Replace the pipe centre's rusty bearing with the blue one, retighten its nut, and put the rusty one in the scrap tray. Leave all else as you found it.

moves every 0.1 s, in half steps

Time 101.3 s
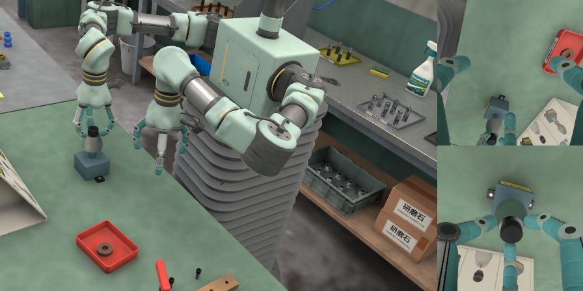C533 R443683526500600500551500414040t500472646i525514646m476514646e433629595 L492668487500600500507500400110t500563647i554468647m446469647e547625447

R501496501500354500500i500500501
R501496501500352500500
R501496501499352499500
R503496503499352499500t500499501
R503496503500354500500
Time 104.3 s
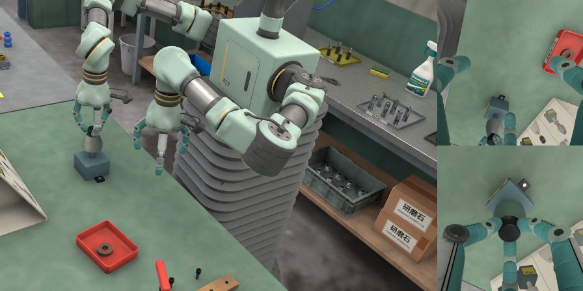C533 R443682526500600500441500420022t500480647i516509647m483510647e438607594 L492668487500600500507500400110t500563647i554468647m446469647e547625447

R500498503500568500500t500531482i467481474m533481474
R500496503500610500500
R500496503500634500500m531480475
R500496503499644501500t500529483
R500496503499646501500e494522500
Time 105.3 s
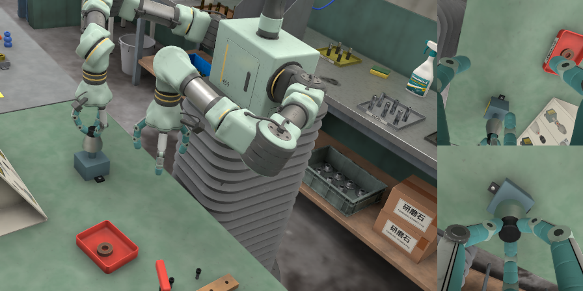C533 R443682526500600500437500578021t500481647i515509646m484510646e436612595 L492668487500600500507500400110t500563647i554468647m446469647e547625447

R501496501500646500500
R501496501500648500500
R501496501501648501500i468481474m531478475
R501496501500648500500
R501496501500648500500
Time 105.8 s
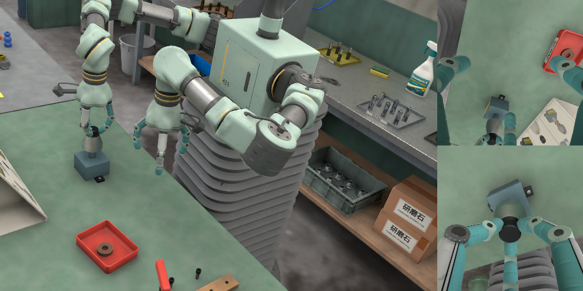C533 R443682526500600500535500594021t500482647i515509646m484510646e435615596 L492668487500600500507500400110t500563647i554468647m446469647e547625447

R501496501500648500500
R501496501500646500500
R501496501500646500500
R501496501500648500500
R501496501500648500500e496532496
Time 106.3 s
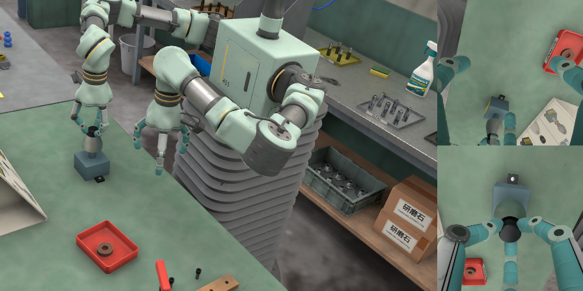C533 R443683526500600500598500518021t500482647i516509646m484510646e434619596 L492668487500600500507500400110t500563647i554468647m446469647e547625447

R501496501500648500500
R500496500500648500500
R500496500500648500500
R500496500500648500500
R500496500500646500500
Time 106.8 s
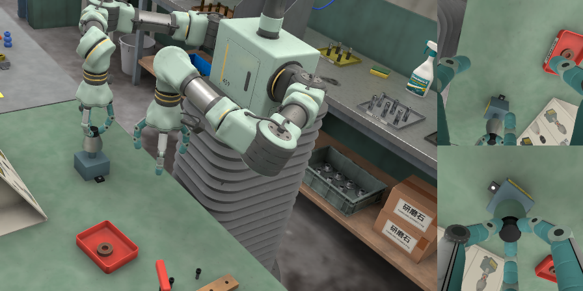C533 R443683526500600500565500424021t500482647i516509646m484510646e434626596 L492668487500600500507500400110t500563647i554468647m446469647e547625447

R500496500500646500500t500515493i482489489m517487490
R500496500500648500500t500501500i499500500m501500500
R500496503500624500500t500499500i501501500m499501500
R500498503500580500500t500498500i501502500m497501500
Rt500497499i501502499m496501499
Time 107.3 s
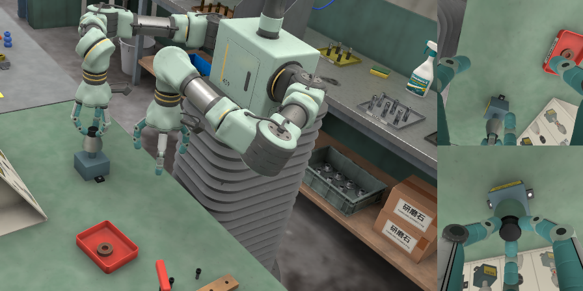C533 R443682526500600500490500400026t500479647i519510647m483512647e433631595 L492668487500600500507500400110t500563647i554468647m446469647e547625447

R501498501t500493499i506505499m493503499
Rt500493499i507505499m494503500
Rt500495500i505504500
R503498503500492500500i502501500
R503498503500454500500
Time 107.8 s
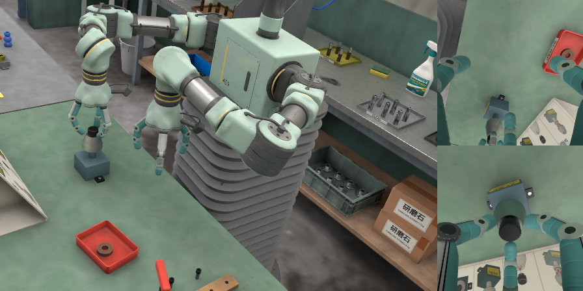C533 R443682526500600500487500401041t500471647i525514646m476515646e433631595 L492668487500600500507500400110t500563647i554468647m446469647e547625447

R503498503500408500500m499500500
R501496501500374500500
R501498501500360500500
R501496501500356500500
R503498503499354499500
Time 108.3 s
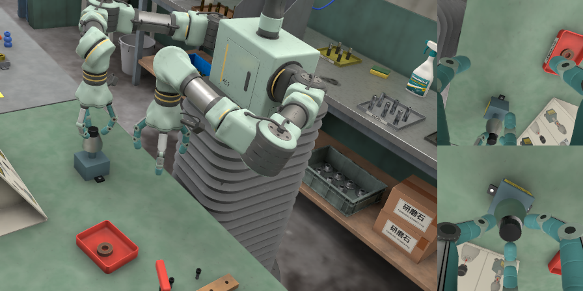C533 R443682526500600501568500427042t500471647i525514646m475515646e434626595 L492668487500600500507500400110t500563647i554468647m446469647e547625447

R503496503499352499500
R501498504500352500500
R500496503500352500500
R501498501500352500500
R501496501500354500500
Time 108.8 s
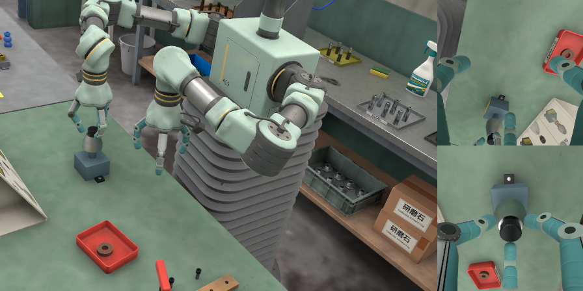C533 R443682526500600500599500512042t500471647i525514646m475515646e434620595 L492668487500600500507500400110t500563647i554468647m446469647e547625447

R501498501500354500500
R501496501499354499500
R501498501499352499500
R500498503497352500500
R501498504499352501500
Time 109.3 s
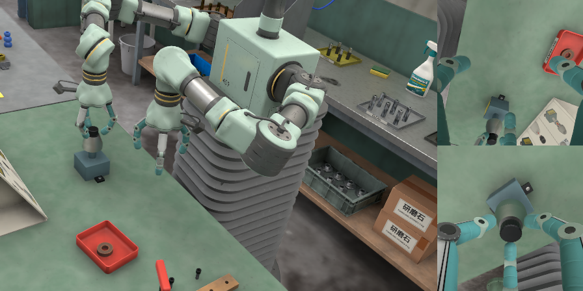C533 R443682525500600500541500591042t500471647i525514646m475515646e435615595 L492668487500600500507500400110t500563647i554468647m446469647e547625447

R501498504499352501500
R503496503500352500500
R501496501500352500500
R501498501500354500500
R500498503500354500500
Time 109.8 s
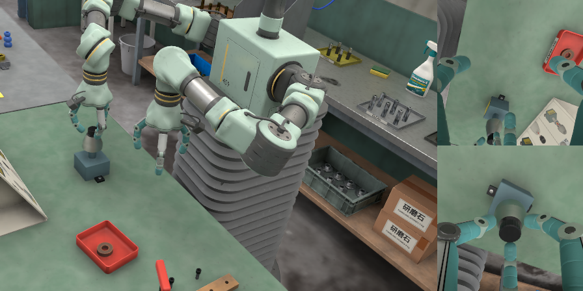C533 R443682526500600500434500575042t500471647i525514646m475515646e436611595 L492668487500600500507500400110t500563647i554468647m446469647e547625447

R500498503500354500500
R501498501500352500500
R501496501500352500500
R501496501500352500500
R503496503500352500500t500504500i497499500m503498500
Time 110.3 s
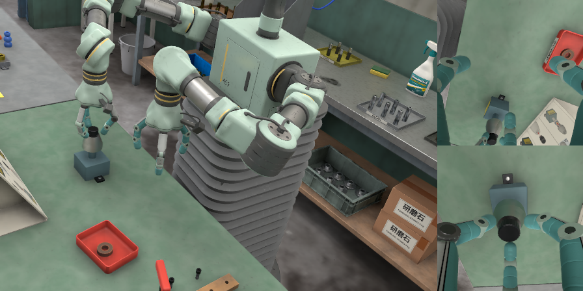C533 R443682526500600500402500481041t500471647i525514646m475515646e437609595 L492668487500600500507500400110t500563647i554468647m446469647e547625447

R503498503500352500500t500505500i496498500m504497500
R503498503500360500500t500505500
R501498501500398500500t500505500i497498500m504498500
Rt500505500i497498500m504498500
Rt500505500i497498500m504498500
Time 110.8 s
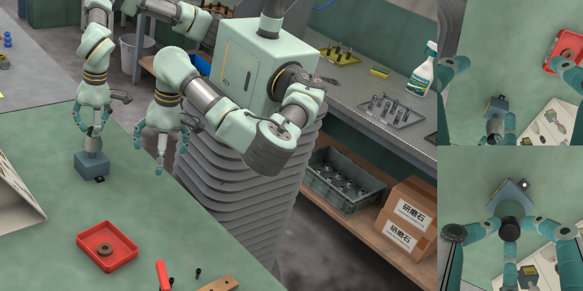C533 R443682526500600500441500419028t500479647i520512646m481511646e438607594 L492668487500600500507500400110t500563647i554468647m446469647e547625447

Rt500500499i496498500m504498500
R500498503t500499499i496498500m504497500
Rm499500500
R500498503500524500500t500505498i495497498m506497497
R501498504500568500500t500516494i482490490m519489489
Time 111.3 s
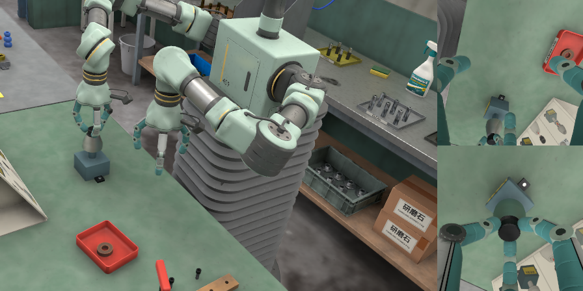C533 R443682526500600500440500420026t500478646i517510647m482510647e438607594 L492668487500600500507500400110t500563647i554468647m446469647e547625447

R501498504500610500500t500521490i476486484m526485483
R503498503500634500500m524485484
R501496501500644500500i476487485m523485485
R501496501500646500500t500520490i474487484m524484484e494522500
R501496501500648500500t500523488i472485481m527482481
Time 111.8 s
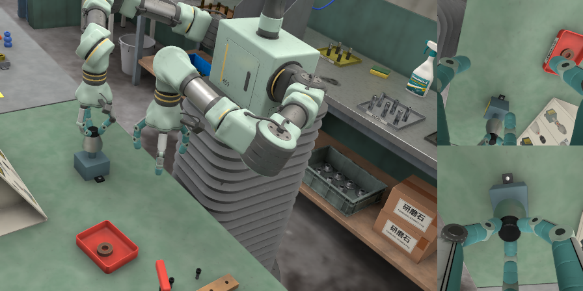C533 R443683526500600501400500505022t500480646i516509646m485510646e437609594 L492668487500600500507500400110t500563647i554468647m446469647e547625447

R501496501499648501500t500525486i469484477m530481477
R501496501499648501500t500526485i468483476m531480476
R501496501499648501500
R501496501500648500500m531481475
R501496501500648500500
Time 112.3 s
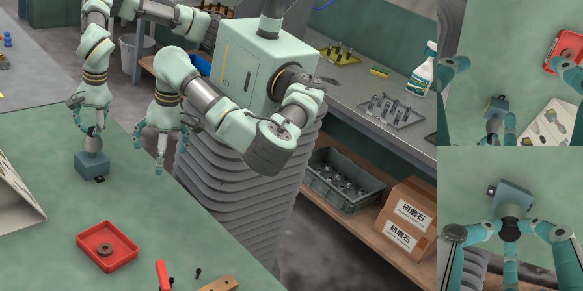C533 R443683526500600500454500589021t500481646i516510646m484509646e436612595 L492668487500600500507500400110t500563647i554468647m446469647e547625447

R501496501500646500500
R501496501500646500500
R501496501500648500500
R500496500500648500500
R500496500501648501500
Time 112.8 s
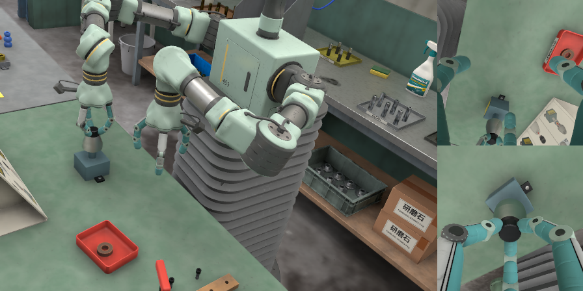C533 R443683526500600500544500590021t500481645i516510646m484510646e435616596 L492668487500600500507500400110t500563647i554468647m446469647e547625447

R500496500501648501500
R501496501501648501500
R501496501499648501500
R501496501499646501500
R500496503500646500500e496534496
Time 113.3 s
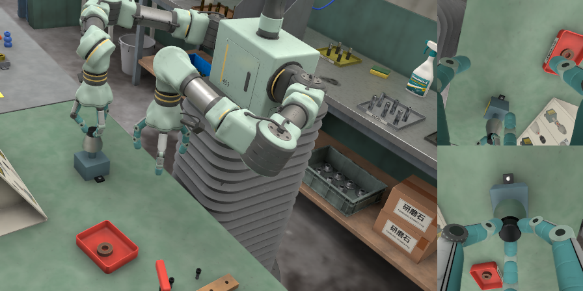C533 R443683526500600500600500508021t500481645i516510646m485510646e434620596 L492668487500600500507500400110t500563647i554468647m446469647e547625447

R500496503500648500500
R500496503500648500500
R500496503500648500500
R500496503500648500500
R500496503500648500500t500514494i482490490m517489490
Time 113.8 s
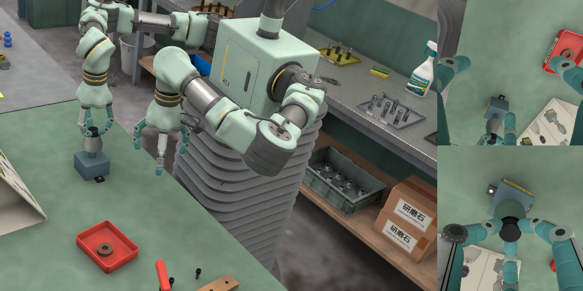C533 R443683526500600500549500413021t500481645i516510646m485510646e433627596 L492668487500600500507500400110t500563647i554468647m446469647e547625447

R501496501500648500500t500499500i499500500m501500500
R501496501500622500500t500498500i501501500m499501500
R501498501500578500500t500498500i501501500m498501500
Rt500497499i502502499m497501499
Rt500494500i505504500m493503500
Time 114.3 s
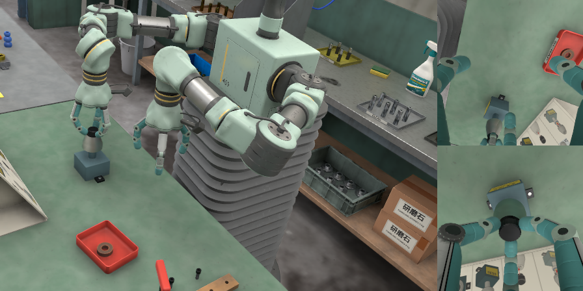C533 R443683526500600500487500401029t500477646i519511646m482512646e433631595 L492668487500600500507500400110t500563647i554468647m446469647e547625447

Rt500494500i506504500
Rt500496501m495502501
R503498503500492500500
R503498503500454500500m498500500
R501496504500410500500
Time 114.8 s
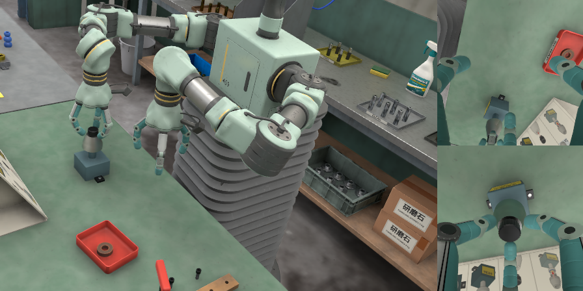C533 R443683526500600500499500400041t500472646i525515646m476514646e433631595 L492668487500600500507500400110t500563647i554468647m446469647e547625447

R500496503500376500500
R500498503500360500500
R501498501500356500500
R501498501500354500500
R501496501500352500500
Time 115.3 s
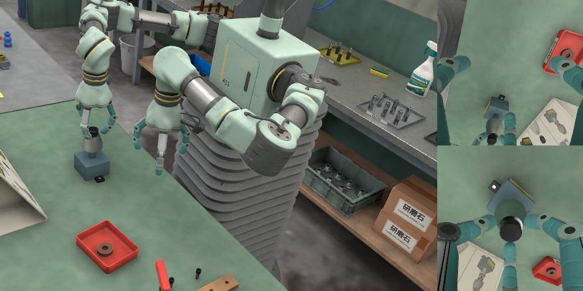C533 R443683526500600500582500443041t500472646i525515646m475514646e434625596 L492668487500600500507500400110t500563647i554468647m446469647e547625447

R503496503500352500500
R503496503500352500500
R503498503500352500500
R501498501500352500500
R501498501499352499500
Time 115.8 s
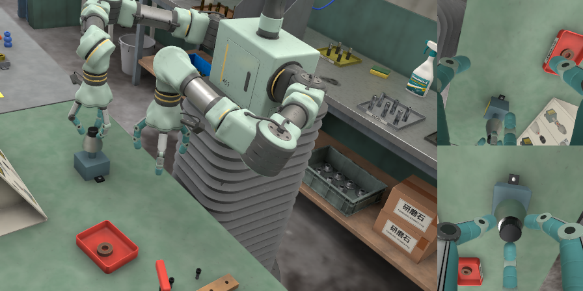C533 R443683526500600500591500542041t500472646i525515646m475514646e435619595 L492668487500600500507500400110t500563647i554468647m446469647e547625447

R501496501499354499500
R501496504500354500500
R500496503499354501500
R503498503500352500500
R501498501500352500500
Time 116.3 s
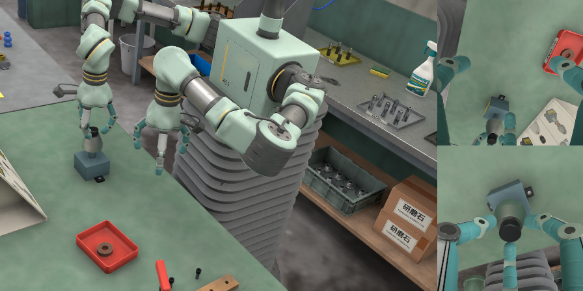C533 R443683526500600500510500599041t500472646i525515646m475514646e436614595 L492668487500600500507500400110t500563647i554468647m446469647e547625447

R501498501500352500500
R500498503499352499500
R500498503499352499500
R500496503500354500500
R501496501499354501500
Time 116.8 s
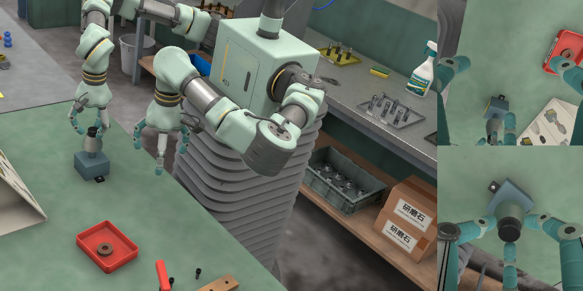C533 R443683526500600500420500559041t500472646i525515646m475514646e437611595 L492668487500600500507500400110t500563647i554468647m446469647e547625447

R503498503500352500500
R503498503500352500500
R501498501500352500500
R501496501500352500500t500504500i497498500m503498500
R501498501500352500500t500505500i496498500m504498500
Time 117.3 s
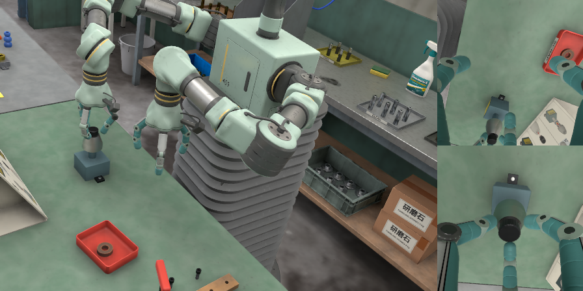C533 R443683526500600500408500461038t500473646i524514646m476513646e437608594 L492668487500600500507500400110t500563647i554468647m446469647e547625447

R501498501500360500500i496498500
R503498503500400500500t500505500i496498500m504498500
R503496503500444500500t500505500i496498500m504498500
Rt500505500i496498500m504498500
R500498503t500499500i496497500m504498500
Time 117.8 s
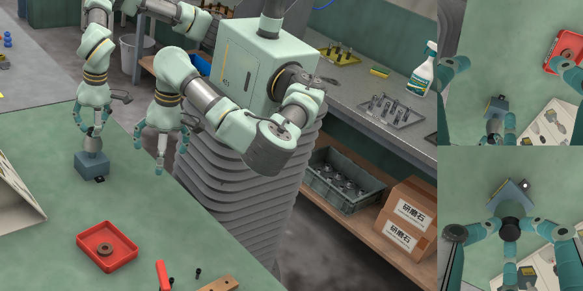C533 R443683526500600500442500419027t500479647i519511646m481511647e438607594 L492668487500600500507500400110t500563647i554468647m446469647e547625447

Rt500499500i496497500m500500501
Rt500502500i500499500m501499500
R500498503500524500500t500514495i487492493m514492493
R500498503500568500500t500521490i478488486m523487486
R500498503500610500500t500521489i475486484m525486484
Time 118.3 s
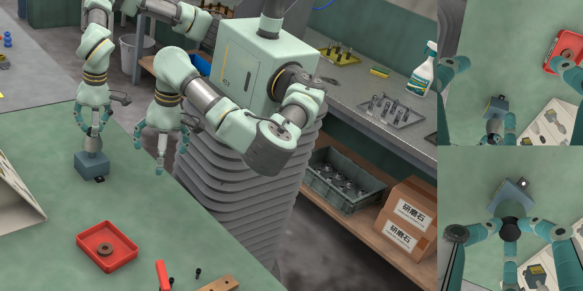C533 R443683526500600501433500426023t500481647i517509646m483510646e438607594 L492668487500600500507500400110t500563647i554468647m446469647e547625447

R501498501500634500500i475487484
R501496501500644500500t500522488i472486482m526484482
R501496501499646501500t500525486i470484479m529483479
R501496501499638501500t500527483i467483475m532481475
R501496501499618501500
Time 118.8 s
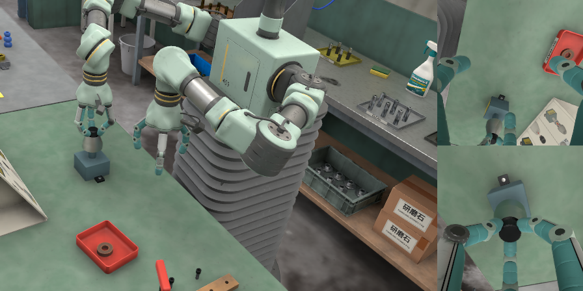C533 R443683526500600500403500522021t500482646i516509646m484510646e437609595 L492668487500600500507500400110t500563647i554468647m446469647e547625447

R501496501500602500500t500527484
R500496503500592500500e496518498
R500496503500588500500
R500496503500586500500
R500496503500584500500
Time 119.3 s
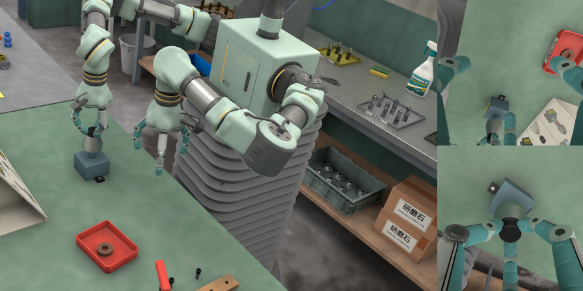C533 R443683526500600500436500577021t500482646i516509646m484510646e436612595 L492668487500600500507500400110t500563647i554468647m446469647e547625447

R500496503500584500500
R500496503500586500500
R500496503500586500500
R500496503499586501500
R501496501499584501500
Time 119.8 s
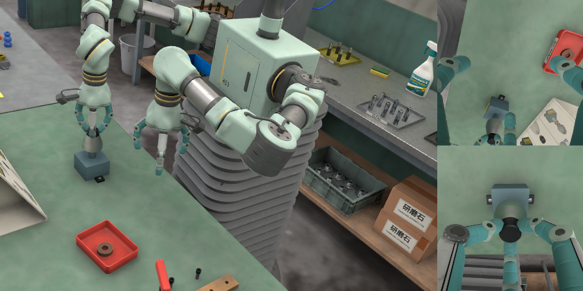C533 R443683526500600500490500600021t500482646i516509646m483510646e436614595 L492668487500600500507500400110t500563647i554468647m446469647e547625447

R501496501500584500500
R501496501500584500500
R501496501500586500500
R501496501500586500500
R501496501500586500500
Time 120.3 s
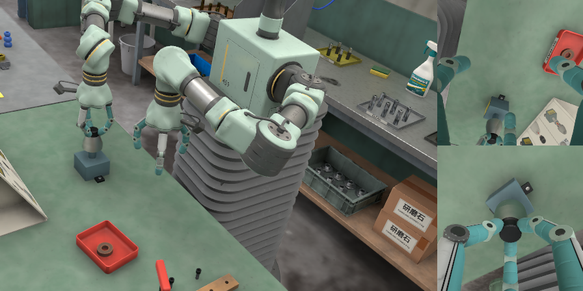C533 R443683526500600500548500588021t500482646i516509646m484510646e435616595 L492668487500600500507500400110t500563647i554468647m446469647e547625447

R501496501500584500500
R501496501500584500500
R503496503500584500500
R501496501500586500500
R501496501500586500500
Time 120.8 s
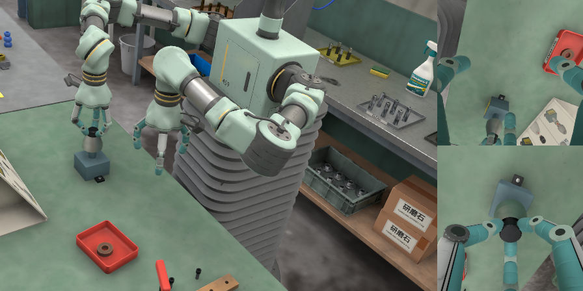C533 R443683526500600500589500545021t500482646i516509646m484510646e435618596 L492668487500600500507500400110t500563647i554468647m446469647e547625447

R501496501500584500500i467483475m532482475
R501496501500584500500
R501496501501584501500
R501496501501586501500t500523487i470486479m530483479
R501496501500586500500t500526484i467484475m532481475
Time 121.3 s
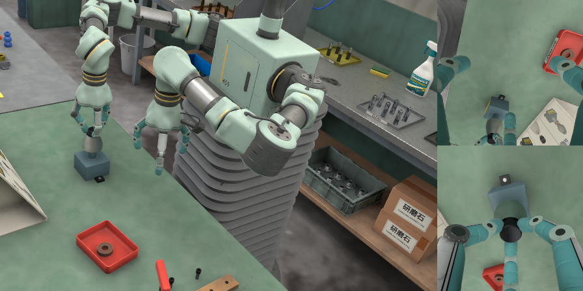C533 R443683526500600501599500487021t500482646i517510646m484511646e434621596 L492668487500600500507500400110t500563647i554468647m446469647e547625447

R501496501499586501500t500521489i472487482m527485482
R501496501500584500500
R501496501500584500500t500523486i469485478m529483478e499524493
R501496501500584500500t500521489i471487482m527485482
R501496501500586500500t500524487i468486478m529483479
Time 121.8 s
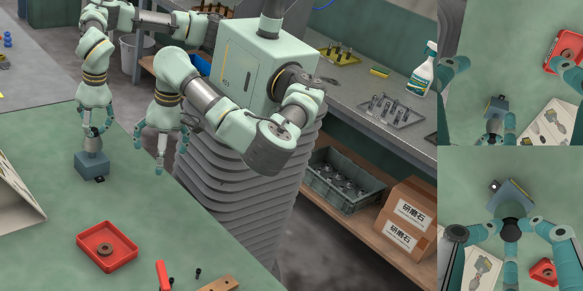C533 R443683526500600500578500438021t500482646i517510646m484510646e434625596 L492668487500600500507500400110t500563647i554468647m446469647e547625447

R501496501500586500500t500526484i466484474m532482475
R501496501500586500500
R501496501501584501500i466484475
R501496501501584501500
R503496500500584500500
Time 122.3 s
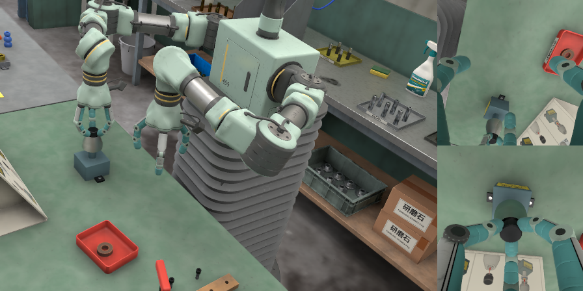C533 R443683526500600500524500403021t500482646i517509646m485511646e433628595 L492668487500600500507500400110t500563647i554468647m446469647e547625447

R503496500500586500500
R501496501500572500500i465487475m530480476
R503496500500546500500
R501498501500492500500
hold
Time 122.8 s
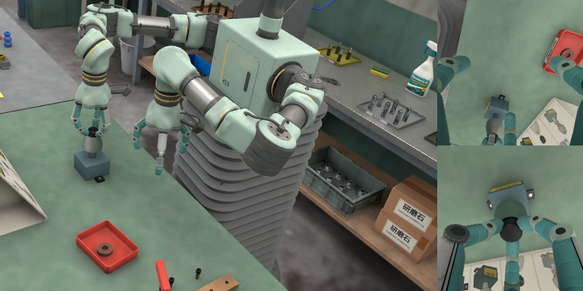C533 R443683526501600500493500400021t500482646i518508646m486512645e433631595 L492668487500600500507500400110t500563647i554468647m446469647e547625447

Rt501526484i463489475m528478477
hold
hold
R501498501500524500500
R501498501500546500500
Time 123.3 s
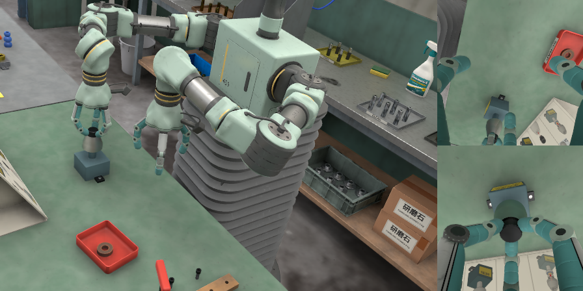C533 R443683526501600500497500400021t500482646i517510646m485511645e433630595 L492668487500600500507500400110t500563647i554468647m446469647e547625447

R501498501500546500500
hold
hold
Rt501526485i462490475m525476478
Rt501526485m525475478
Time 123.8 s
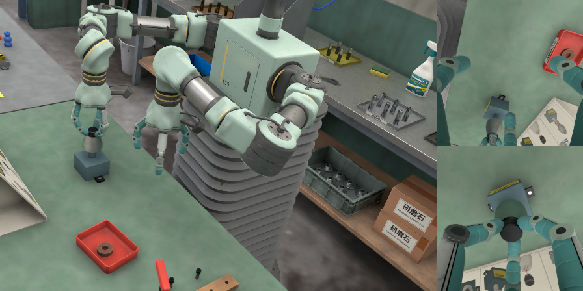C533 R443683526501600500477500403022t500482646i519508646m488514645e433632595 L492668487500600500507500400110t500563647i554468647m446469647e547625447

Rt501526485i461491475
R503496500500508500500t501526484i461491474
R503496500501518501500t502526484m525474477
R503496500501520501500t502526484m524473477
R503496500499516501500t502526485i460492474
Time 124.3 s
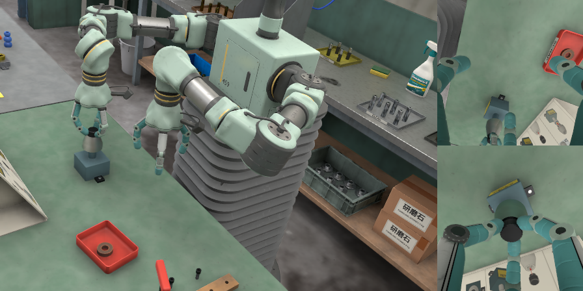C533 R443683526500600501471501404021t500482646i519507646m488514645e433632595 L492668487500600500507500400110t500563647i554468647m446469647e547625447

Rt502526485i460493474
Rt502526485m523472478
R503496500500504500500t502526485i459494474m522471478
Rt502526485
Rt502520489i466493480m521478483
Rt501507497i489497496m507492496
Rt500499500i501500500m499500500
Rt500498500i501502500m498501500
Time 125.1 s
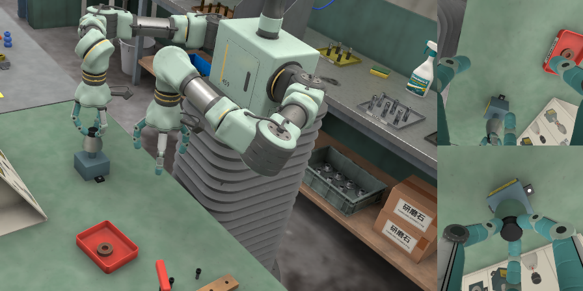C533 R443683526500600500469500405024t500481646i521506646m488515645e433632595 L492668487500600500507500400110t500563647i554468647m446469647e547625447

Rt500497500i501503500m497501500
Rt500497500i502503500m496501500
Rt500487500i509508500m487503500
Rt500480500i516512500m479506501
Rt500474500i521515500m474510501
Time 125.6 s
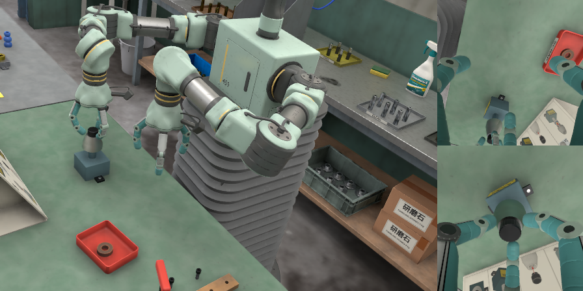C533 R443683526500600500468500405047t500468646i528514646m476518646e433632595 L492668487500600500507500400110t500563647i554468647m446469647e547625447

Rt500474500i523515500m474512501
Rt500478500i520513500m478511500
Rt500486500
hold
hold
